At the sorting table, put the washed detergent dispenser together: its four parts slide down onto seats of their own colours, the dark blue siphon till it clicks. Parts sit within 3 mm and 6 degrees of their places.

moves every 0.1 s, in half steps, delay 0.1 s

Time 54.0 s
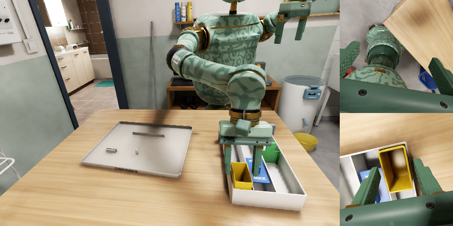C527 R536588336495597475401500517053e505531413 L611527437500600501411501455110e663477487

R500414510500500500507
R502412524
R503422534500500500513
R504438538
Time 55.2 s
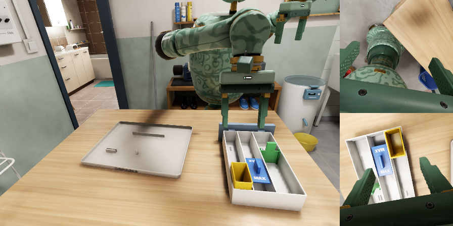C527 R538561345496597475401500517071e497520416 L611527437500600501411501455110e663477487

hold
hold
hold
hold
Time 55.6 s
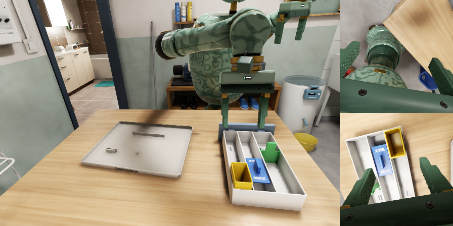C527 R538561345496597476401500517071e497520416 L611527437500600501411501455110e663477487

hold
hold
hold
hold
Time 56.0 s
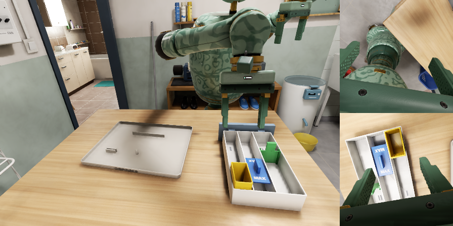C527 R538561345496597476401500517071e497520416 L611527437500600501411501455110e663477487

done
